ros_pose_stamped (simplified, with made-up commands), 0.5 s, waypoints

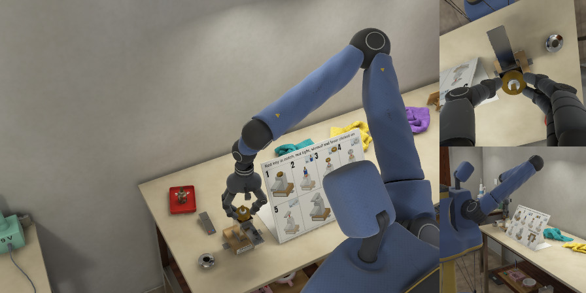R 537 -16 153, -1 0 -100, 52 85 0, 38, tips 0 -31 175, 15 29 177, -15 30 177. Camera -302 623 1316, 64 -42 -64, -56 -83 -2
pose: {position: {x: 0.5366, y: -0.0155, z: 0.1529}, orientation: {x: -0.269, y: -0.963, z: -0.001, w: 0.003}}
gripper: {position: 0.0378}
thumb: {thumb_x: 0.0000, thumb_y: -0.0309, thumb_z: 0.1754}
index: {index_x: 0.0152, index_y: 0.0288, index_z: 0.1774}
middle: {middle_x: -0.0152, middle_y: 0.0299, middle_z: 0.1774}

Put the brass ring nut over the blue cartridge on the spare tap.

pose: {position: {x: 0.5380, y: -0.0144, z: 0.1519}, orientation: {x: -0.296, y: -0.955, z: 0.003, w: 0.004}}
gripper: {position: 0.0230}
thumb: {thumb_x: 0.0000, thumb_y: -0.0319, thumb_z: 0.1754}
index: {index_x: 0.0152, index_y: 0.0278, index_z: 0.1774}
middle: {middle_x: -0.0152, middle_y: 0.0289, middle_z: 0.1774}
